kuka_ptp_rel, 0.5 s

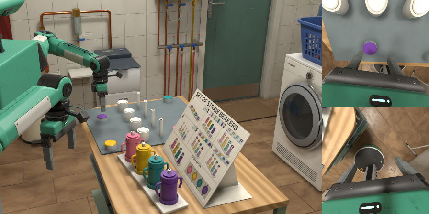R joints 99 68 -81 140 -74 99 -94, 361 -267 270, 0 0 -100, -21 -98 0, 110. L joints 108 108 -121 137 76 -84 -130, 301 460 99, 2 -1 -100, 33 -94 2, 70. Torso joints 648. Base. Camera 737 -1224 873, -8 91 -41, 99 10 2

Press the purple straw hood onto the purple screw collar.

R: PTP_REL {A1 0.03, A2 -0.01, A3 0.02, A4 0.05, A5 0.04, A6 0.01, A7 0.06}
L: PTP_REL {A1 -2.23, A2 1.66, A3 -1.22, A4 -1.29, A5 -2.50, A6 2.56, A7 -2.20}
